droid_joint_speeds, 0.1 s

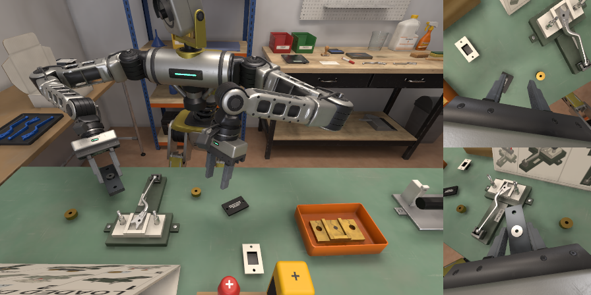R joints 74 66 -81 129 -114 48 22, 431 -137 940, 47 49 -73, 72 -69 0, 40. L joints 81 51 -69 119 -97 94 30, 421 172 982, 21 -11 -97, -57 -82 -3, 46. Torso joints 382. Base. Camera 811 259 1384, -78 -15 -60, -19 98 0

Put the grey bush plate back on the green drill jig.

[0.19, -0.28, 0.02, -0.41, 0.76, -0.02, -0.91, 0.73, 0.00, -0.31, -0.12, -0.08, -0.01, 0.19, 0.58, 0.58, 0.000, 0.000, 0.000, 0.00]
